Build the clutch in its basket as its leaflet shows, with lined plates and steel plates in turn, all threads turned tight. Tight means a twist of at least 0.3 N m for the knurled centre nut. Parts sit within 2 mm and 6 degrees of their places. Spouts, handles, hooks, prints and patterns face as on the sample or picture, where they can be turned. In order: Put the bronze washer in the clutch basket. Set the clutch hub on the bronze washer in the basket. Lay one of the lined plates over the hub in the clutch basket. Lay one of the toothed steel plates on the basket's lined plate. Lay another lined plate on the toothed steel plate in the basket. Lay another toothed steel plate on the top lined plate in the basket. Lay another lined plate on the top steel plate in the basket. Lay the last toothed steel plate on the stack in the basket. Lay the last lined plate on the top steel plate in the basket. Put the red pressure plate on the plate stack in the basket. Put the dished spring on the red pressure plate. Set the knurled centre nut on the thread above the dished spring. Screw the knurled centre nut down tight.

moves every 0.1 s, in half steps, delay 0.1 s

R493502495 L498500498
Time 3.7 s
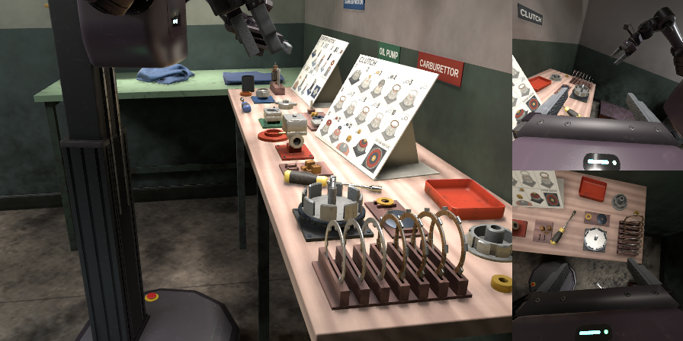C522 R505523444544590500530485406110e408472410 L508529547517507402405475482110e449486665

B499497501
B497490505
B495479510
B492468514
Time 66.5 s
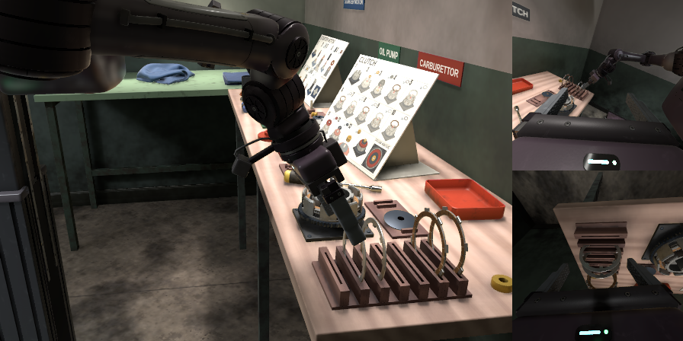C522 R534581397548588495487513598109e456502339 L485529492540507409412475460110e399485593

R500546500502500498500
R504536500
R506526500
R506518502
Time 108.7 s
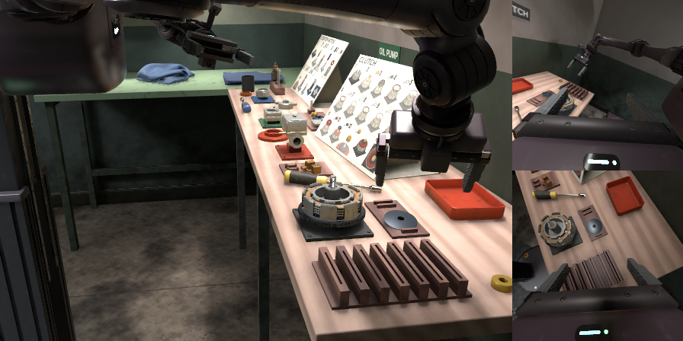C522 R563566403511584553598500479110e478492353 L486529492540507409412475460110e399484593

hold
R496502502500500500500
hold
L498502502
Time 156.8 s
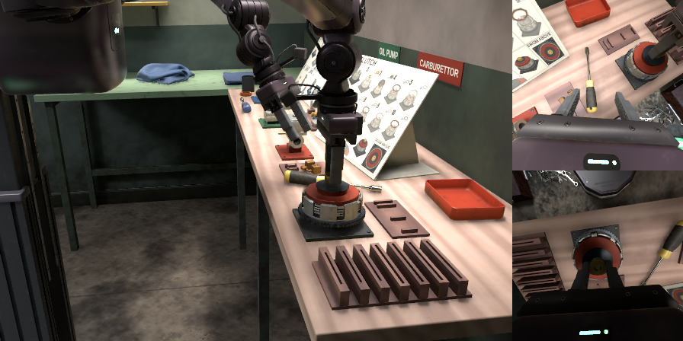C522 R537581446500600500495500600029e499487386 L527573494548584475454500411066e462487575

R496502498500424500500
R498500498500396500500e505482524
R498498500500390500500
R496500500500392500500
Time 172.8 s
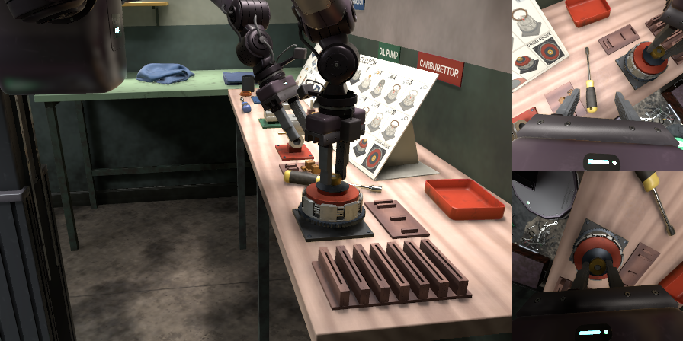C522 R537582446500600500583500556030e498473392 L527573494548584475454500411066e462488575

R496500498500610500494
R496500498500608500500
R496500498500610500500
R496500498500610500500
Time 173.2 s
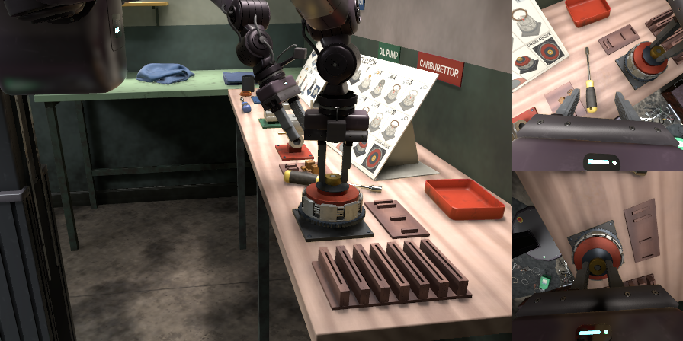C522 R537582446500600500597500477030e498480389 L527573494548584475454500411066e462488575

R496500498500610500500
R496500498500608500500
R496500498500608498500e505508516
R496500498500608498500
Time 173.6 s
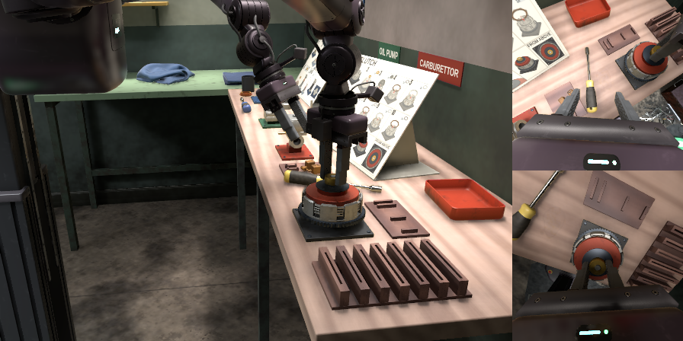C522 R537582446500600500548500412030e499486387 L527573494548584475454500411066e462488575

R496500498500608500500e505504518
R496500498500610500500
R496500498500610498500e505504518
R496500498500608498500e505504518
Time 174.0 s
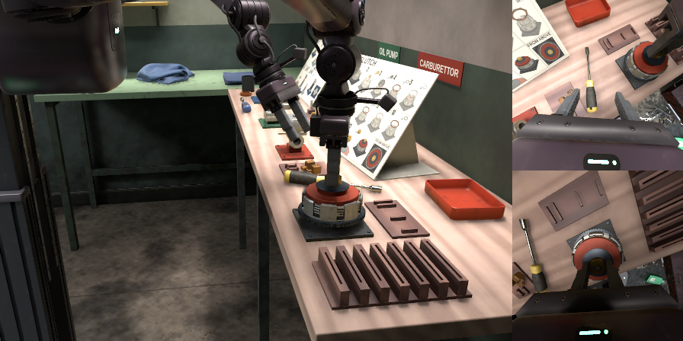C522 R537582446500600500468500405030e499486387 L527573494548584475454500411066e462488575

R496500498500608500500e505498520
R496500498500610500500
R496500498500610498500e505508516
R496500498500610498500e504506512
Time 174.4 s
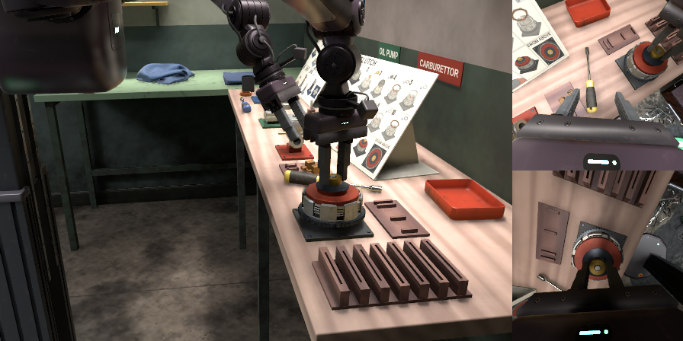C522 R537582446500600500408500460030e499486387 L527573494548584475454500411066e462487575

R496500498500610498500e504500514
R496500498500608498500
R496500498500608498500e505504516
R496500498500610498500e505500518
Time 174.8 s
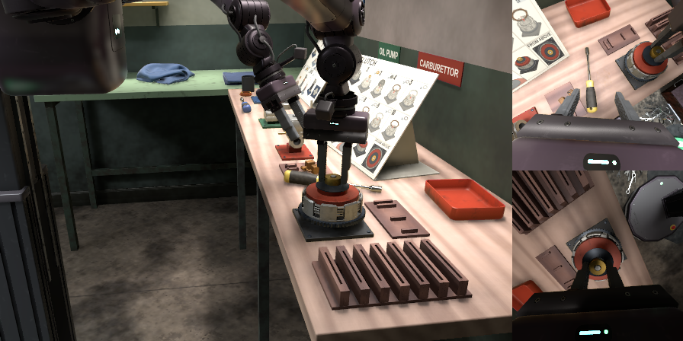C522 R537582446500600500408500540030e499486387 L527573494548584475454500411066e462488575

R496500498500610498500e505504518
R496500498500608498500e505512516
R496500498500602498500
R496500498500564500500
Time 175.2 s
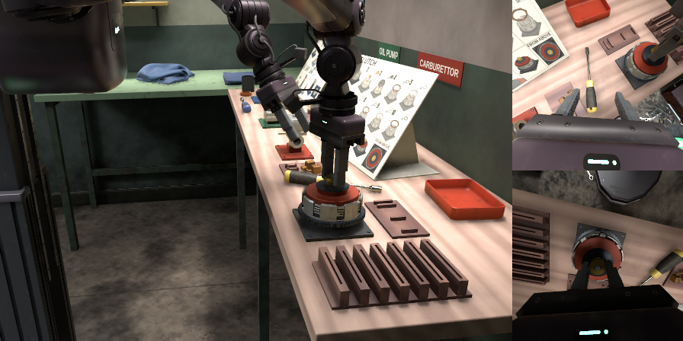C522 R537582446500600500467500594030e499486387 L527573494548584475454500411066e462487575

hold
hold
hold
R496498498500522500514
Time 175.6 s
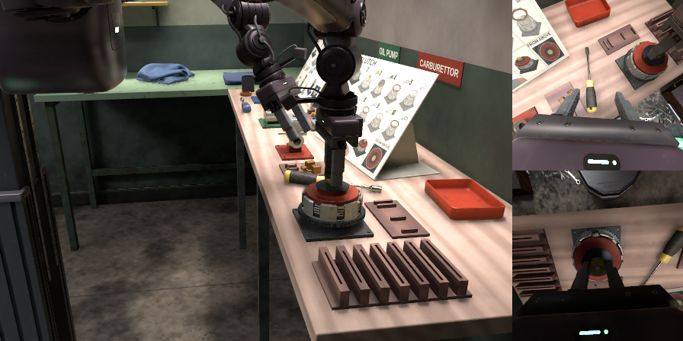C522 R537582446500600500485500599030e499488386 L527573494548584475454500411066e462487575

R496498498500534500500
R496498498498484500500e505494518
R496498498498424500500
R496500500500396500500
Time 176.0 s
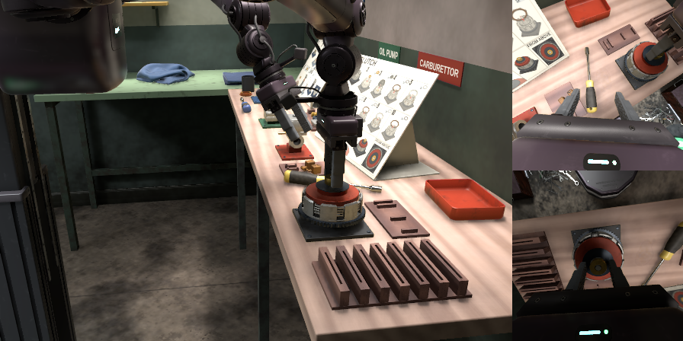C522 R537582446500600500481500598044e499488386 L527573493548584475454500411066e462488575

R496502498500390500500e505482526
R496502498500392500500
R498500500500392500500
R496500500500390500500e505480532
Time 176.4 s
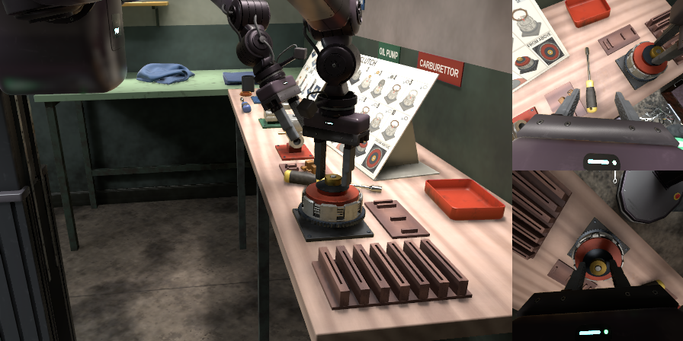C522 R537582446500600500415500553044e499482388 L527573494548584475454500411066e462488575

R496500498500390500500
R496500498500392500500
R496500500500392500500
R498500500500392500500e505498524
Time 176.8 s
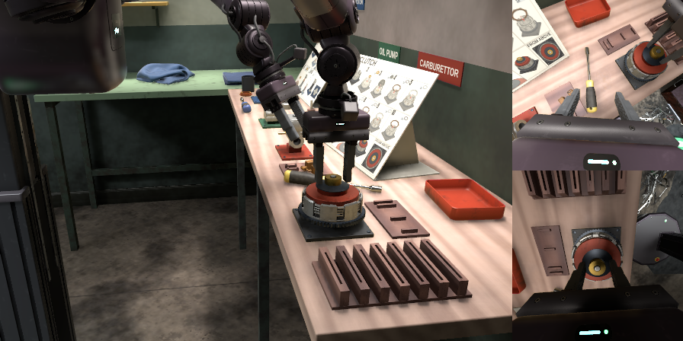C522 R537582446500600500404500473044e498477390 L527573494548584475454500411066e462488575

R496500498500392500500e505508516
R496502498500392500500e506510514
R496500498500392500500e506510514
R496500498500390500500e506510514
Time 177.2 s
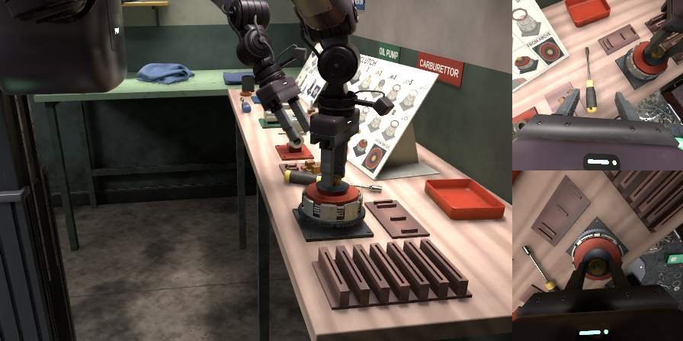C522 R537582446500600500454500411044e498475391 L527573494548584475454500411066e462488575

R496500498500390500500e505506518
R496502498500392500500e506510514
R498500500500392498500e506510514
R498500498500392500500e506510514
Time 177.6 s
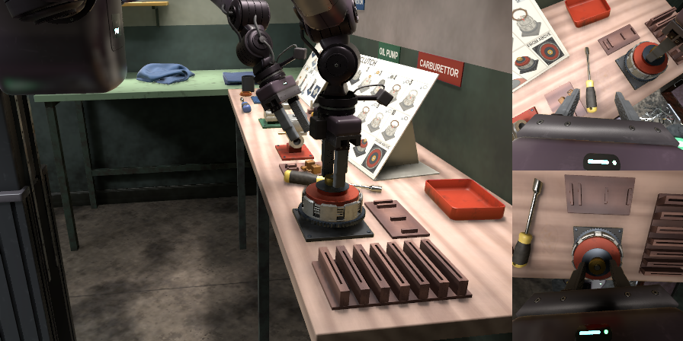C522 R537582446500600500535500406044e498475391 L527573494548584475454500411066e462488575

R496500498500392500500e507512518
R496502498500390500500e505506516
R496502500500390500500e506510514
R496500500500392500500
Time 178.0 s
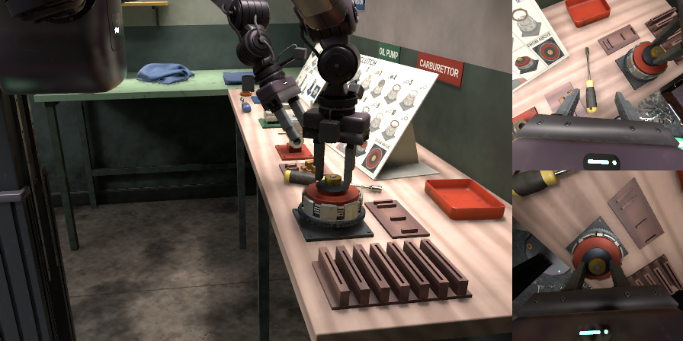C522 R537582446500600500593500463044e498475391 L527573494548584475454500411066e462487575

R496500498500392500500e505508516
R498500498500390500500e506512512
R496502498500394500482e506510514
R496500498500416500500
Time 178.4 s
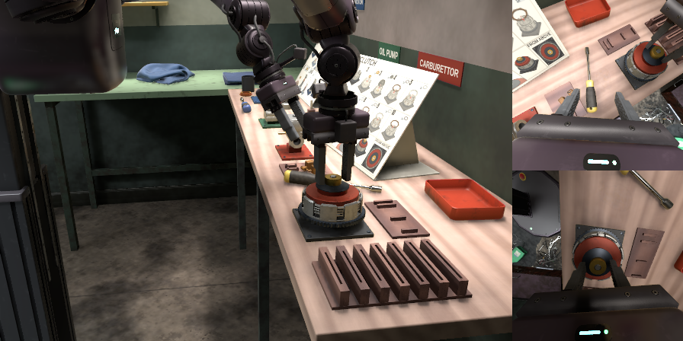C522 R537582446500600500590500543044e498475391 L527573494548584475454500411066e462488575

R496500500500448500500
R498500500500514500500
R496500498500576500500
R496500498500604500500
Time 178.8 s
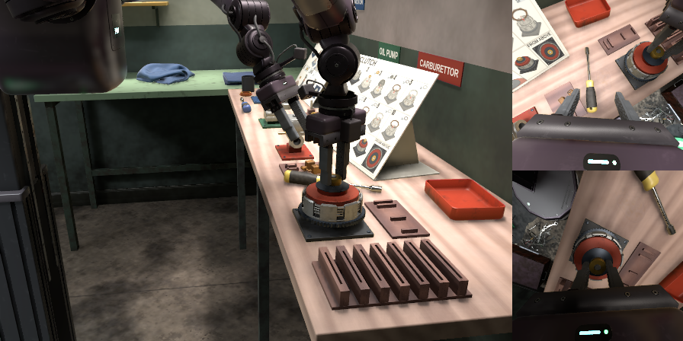C522 R537582446500600500583500555030e498474392 L527573494548584475454500411066e462488575

R496500498500610500494
R496500498500610500500
R496500498500610500500
R496500498500610500500
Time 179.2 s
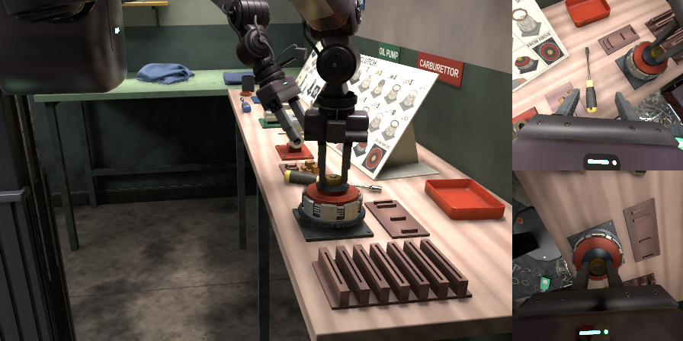C522 R537582446500600500597500476029e498481389 L527573494548584475454500411066e462488575

R496500498500608500500
R496500498500608500500e506520512
R498500498500610500500e505506516
R498500498500610500500e505506516
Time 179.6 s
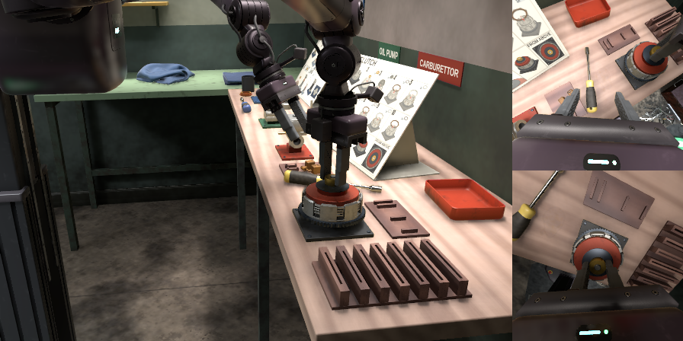C522 R537582446500600500548500412029e499486387 L527573494548584475454500411066e462488575

R498500498500610500500e505502518
R498500498500610500500
R498500498500608498500e505508516
R498500498500608498500e505504518
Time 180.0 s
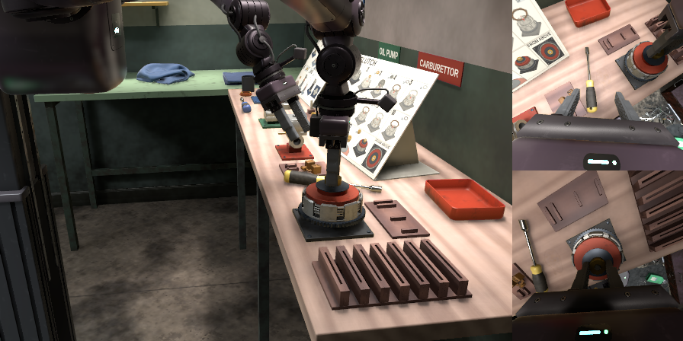C522 R537582446500600500467500406029e499486387 L527573494548584475454500411066e462488575

R498500496500610498500e504498514
R498500496500610498500
R498498496500608498500e504504512
R496498496500610498500e505502518
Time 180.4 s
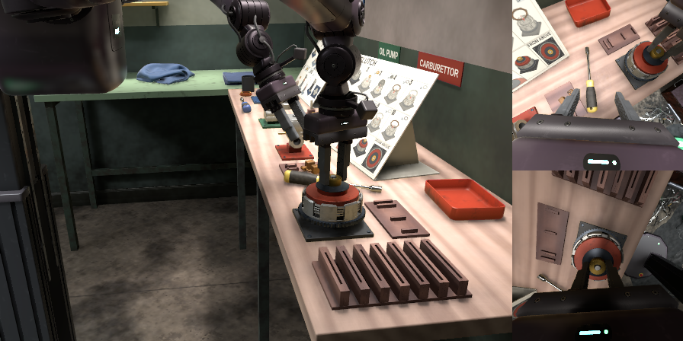C522 R537582446500600500408500460029e499486387 L527573494548584475454500411066e462488575

R496498496500610498500e505502518
R496498496500612500500e505504518
R496498498500612500500e505504518
R496498498500612500500e505508516
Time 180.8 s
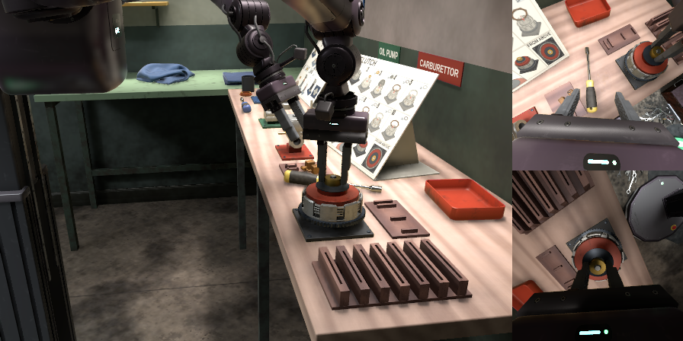C522 R537582446500600500408500540030e499486387 L527573494548584475454500411066e462488575

R496498498500614500500e505504518
R498498498500614500500
R498498498500608498500
R498498498500570498500
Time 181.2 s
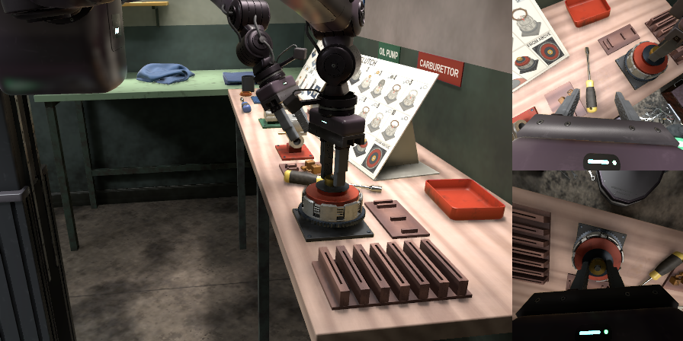C522 R537582446500600500465500594031e499486387 L527573494548584475454500411066e462488575

R496500498500528500500
hold
hold
R498500498500516500500e505500518
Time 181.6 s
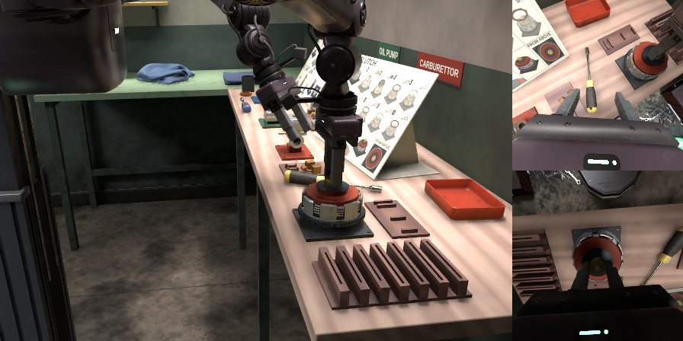C522 R537582446500600500485500599029e499489386 L527573494548584475454500411066e462488575

R498500498500526500500
R496500498500520498500
hold
R496500498500506500500
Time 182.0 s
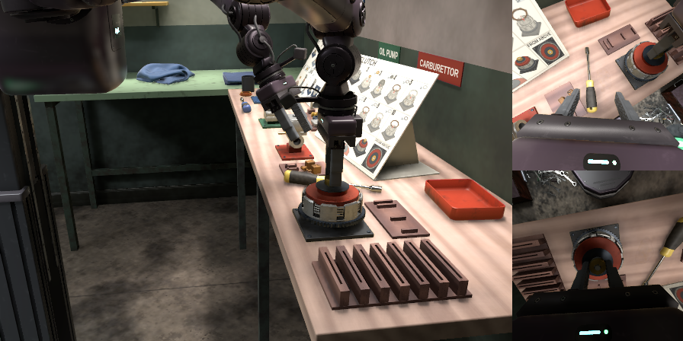C522 R537582446501600500495500600030e499488386 L527573494548584475454500411066e462488575

hold
R496500498500506500519
hold
hold
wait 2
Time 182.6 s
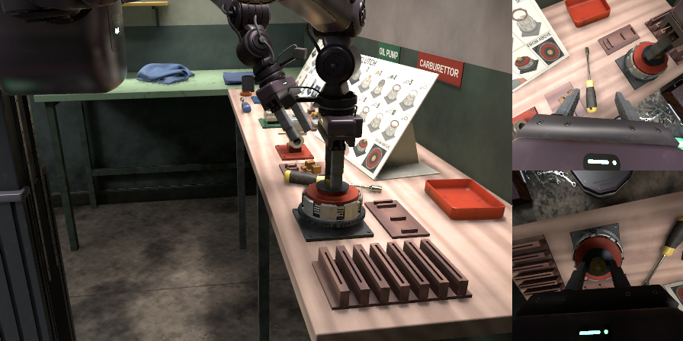C522 R537582446501600500497500600048e499488386 L527573493548584475454500411066e462488575

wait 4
R496500500
hold
hold
hold
R498488500500500500517e505490520
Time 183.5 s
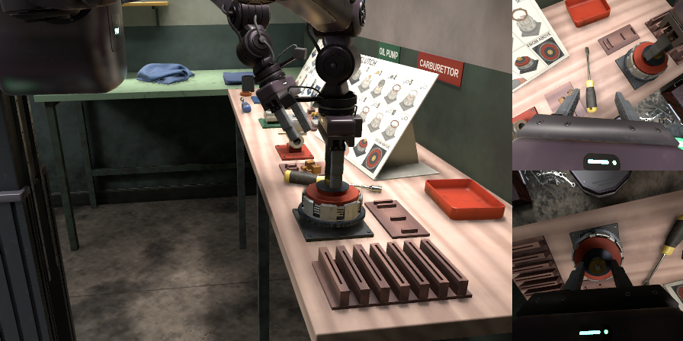C522 R537582446501600500498500600049e499488386 L527573494548584475454500411066e462488575

R496474500e503476518
R494462498500500496500e500474508
R488458496502500492500e496482496
R482460493507500484500e489484476
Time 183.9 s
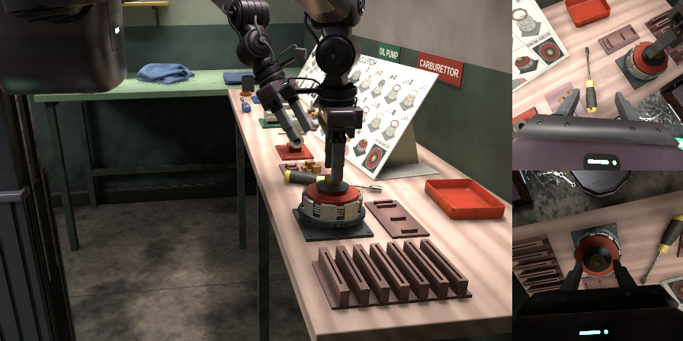C522 R537577446502600500497500600064e498484385 L527573494548584475454500411066e462488575

R478464491509500476500
R472466489511500470500
R470466489511500466500e472510441
R470466489511500466500e472512447
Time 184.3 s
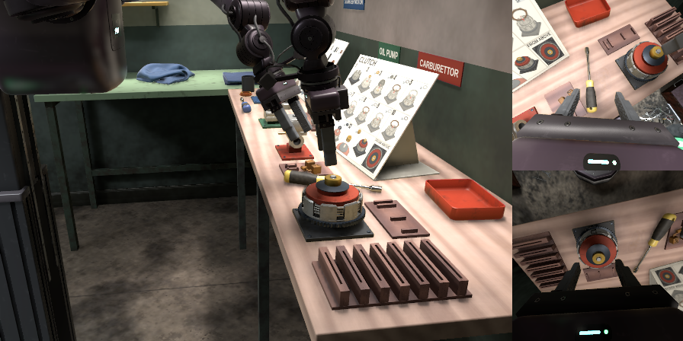C522 R533569445518598506497494600066e493480374 L527573494548584475454500411066e462488575

R470468491511500468500e472506455
R476472495511500472500
R480480495507500480500
R488490498504500490500
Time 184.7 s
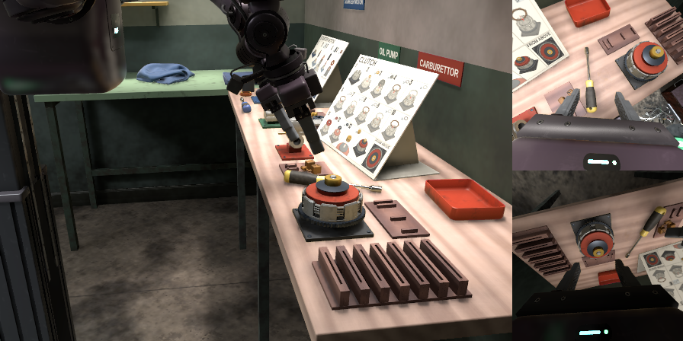C522 R527561443541590514495487599066e485481362 L527573493548584475454500411066e462488575

hold
hold
hold
R496500500
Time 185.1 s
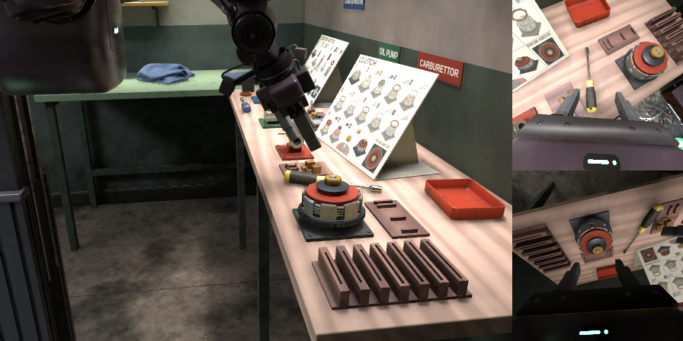C522 R526560443545588516494485599066e483481360 L527573493548584475454500411066e462488575

hold
hold
hold
hold
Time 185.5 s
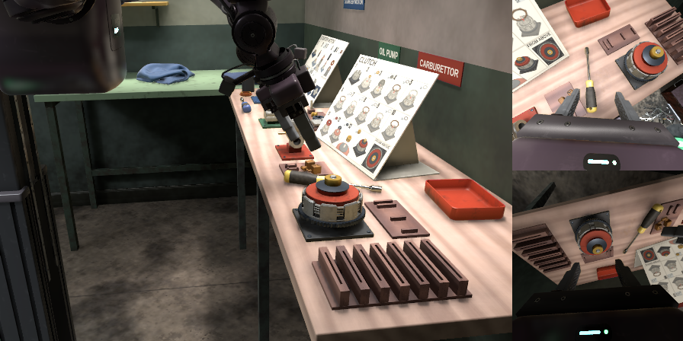C522 R526560442545588516494485599066e483481360 L527573493548584475454500411066e462488575

hold
hold
hold
hold
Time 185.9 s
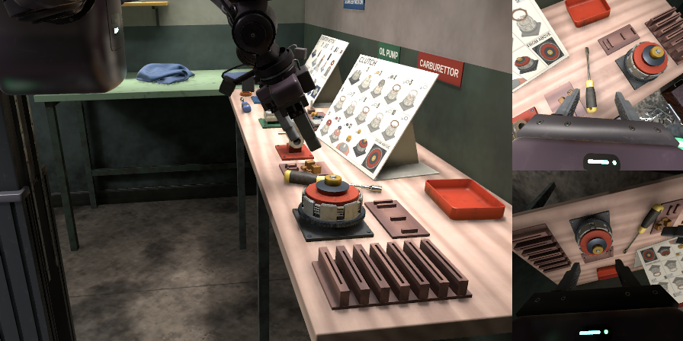C522 R526560442545588516494485599066e483481360 L527573493548584475454500411066e462488575

done
